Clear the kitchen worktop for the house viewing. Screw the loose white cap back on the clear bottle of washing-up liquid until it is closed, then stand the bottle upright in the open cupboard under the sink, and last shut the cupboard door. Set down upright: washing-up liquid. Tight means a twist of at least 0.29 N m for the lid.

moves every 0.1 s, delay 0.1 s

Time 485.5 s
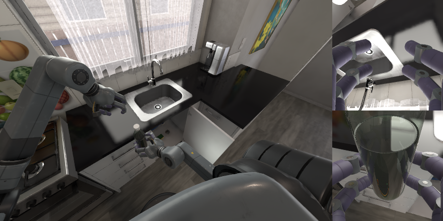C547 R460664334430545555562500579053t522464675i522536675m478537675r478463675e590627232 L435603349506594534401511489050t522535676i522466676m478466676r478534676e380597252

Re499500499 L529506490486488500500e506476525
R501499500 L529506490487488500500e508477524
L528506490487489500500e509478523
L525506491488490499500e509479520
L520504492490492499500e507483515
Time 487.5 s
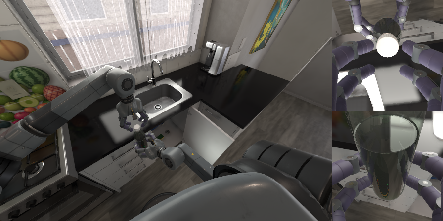C547 R461665334430545555562500578053t522464675i522536675m478537675r478463675e590627231 L457623340500600500410500457043t522531676i522469676m478469676r478531676e382577268

Lt500495500i500505500m500505500r500495500
hold
Lt500495500i500505500m500505500r500495500
Lt500495500i500505500m500505500r500495500
Lt500495500i500505500m500505500r500495500
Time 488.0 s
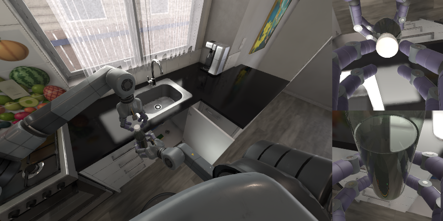C547 R461665334430545555562500578053t522464675i522536675m478537675r478463675e590627231 L457623340500600500410500457032t522525676i522474676m478474676r478526676e382577268

Lt500495500i500505500m500505500r500495500
Lt500501500i500500499m500505500r500495500
Lm500505500r500495500
Lm500505500r500495500
Lm500505500r500495500
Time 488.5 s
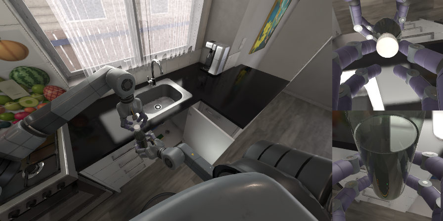C547 R460665334430545555562500578053t522464675i522536675m478537675r478463675e590627231 L457623340500600500410500457030t522524676i522475676m478481676r478519676e382577268

Li500499500m500505500r500495500
Lm500505500r500495500
Lm500505500r500495500
Lm500505500r500495500
Lm500505500r500495500
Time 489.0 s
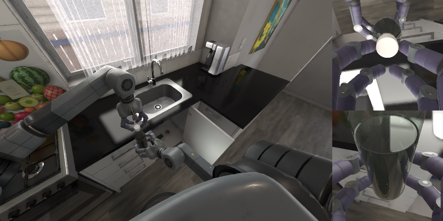C547 R461665334430545555562500578053t522464675i522536675m478537675r478463675e590627231 L457623340500600500410500457031t522524676i522474675m478489676r478511676e382577268

Lm500502500r500498500
Lt500489497i500514496m500513494r500487494
Lt500498500i500501501m500502500r500498500
Lt500497499i500503499m500505498r500495498
Lt500486494i500521492m500522489r500478489
Lt500474488i500537482m500537477r500463477
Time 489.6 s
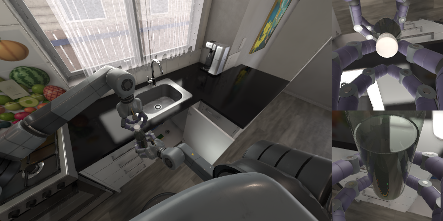C547 R461665334430545555562500578053t522464675i522536675m478537675r478463675e590627231 L457623340500600500410500457028t522522676i522475676m478492676r478508676e382577268

Lt500470485i500543478m500542471r500458471
Lt500470485i500542478
hold
Lt500472487i500540480m500540473r500460473
Lt500478490i500533485m500533479r500467479
Lt500484494i500525491m500525486r500475486
Lt500487496i500519494m500520490r500480490
Li500519493
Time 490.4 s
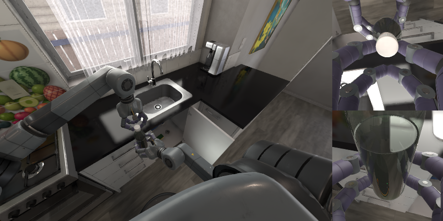C547 R461665334430545555562500578053t522464675i522536675m478537675r478463675e590627231 L457623340500600500410500457025t522521675i522477675m478494675r478506675e382577268

L502500500500506500500
L503500501500514500500
L504500501500519500500
L504500501500520500500t500484494i500524491m500524487r500476487
L504500500500519500500t500480491i500529487m500529483r500471483
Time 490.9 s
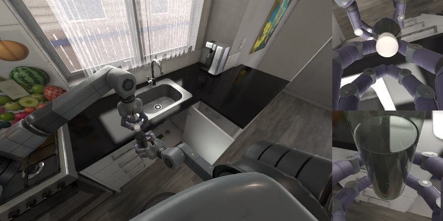C547 R461665334430545555562500578053t522464675i522536675m478537675r478463675e590627231 L458623340500600500404500473025t522521676i522477675m478493676r478507676e383576268

L503499500500519500500t500477490i500533485m500533480r500467480
L503499500500519500500t500474488i500537482m500536476r500464476
L504500499500519500500m500537476r500463476
L504500499500519500500t500481492i500529488m500529483r500471483
L504500499500519500500t500486494i500522491m500522488r500478488
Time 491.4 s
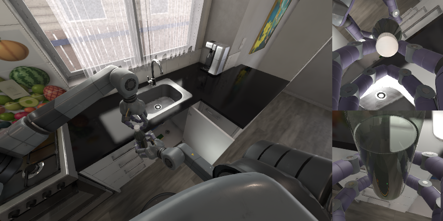C547 R460665334430545555562500578053t522464675i522536675m478537675r478463675e590627231 L460623341500600500401500510024t522520675i522477675m478494675r478506675e384575270

L503500499500519499500t500483492i500526489m500526485r500474485
L503499498500519499500t500487495i500520492m500521489r500479489
L503499498500519500500i500520493m500520490r500480490
L504499498500519500500
L504500498500518500500
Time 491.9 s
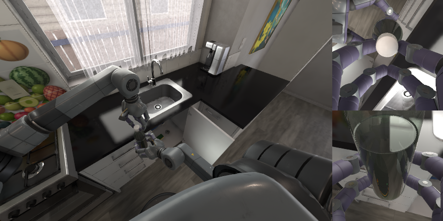C547 R461665334430545555562499578053t522464675i522536675m478537675r478463675e590627231 L462624340500600500411500545025t522521675i522477675m478493675r478507675e384574270

L503500497500519500500
L503500497500519500500
L502500497500519500500
L502499497500519500500
L502499497500519500500t500484494i500524491m500524487r500476487
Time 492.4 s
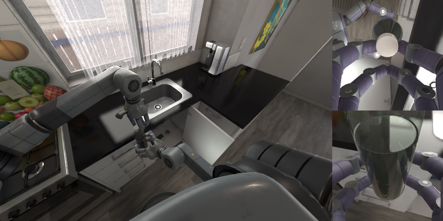C547 R461665334430546555562499578053t522464675i522536675m478537675r478463675e590627231 L464624339500600500433500574025t522521675i522477675m478493675r478507675e384573271

L502500497500519500500t500487495i500520492m500521489r500479489
L502500496500518500500
L501500496500518500500
L501500496500519500500
L501499496500519500500t500484494i500524491m500524487r500476487
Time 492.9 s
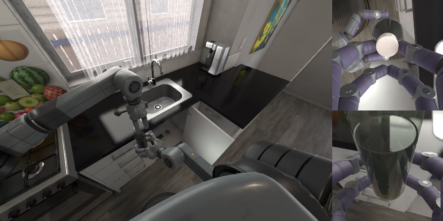C547 R460665334430546555562500578053t522464675i522536675m478537675r478463675e590627231 L465624337500600500463500593025t522521675i522477675m478493675r478507675e383572271

L501499496500519500500t500480492i500529488m500529484r500471484
L500500496500519500500t500477490i500533485m500533480r500467480
L500500496500519500500t500474488i500537482m500537476r500464476
L500499496500519500500t500472486i500540479m500540473r500460473
L500499496500519500500t500471485i500542477m500541471r500459471
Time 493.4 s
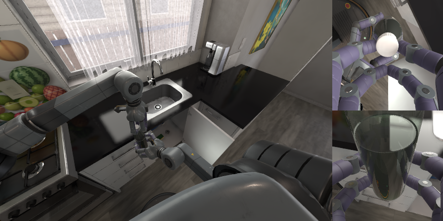C547 R460665334430546555562500578053t522464675i522536675m478537675r478463675e590627231 L465624335500600500500500600024t522520675i522477675m478494675r478506675e383571270

L500500496500519500500
L499500496500519500500
L498499496500518500500
L498499496500518500500
Rt500522493i500471491 L498499496500519500500
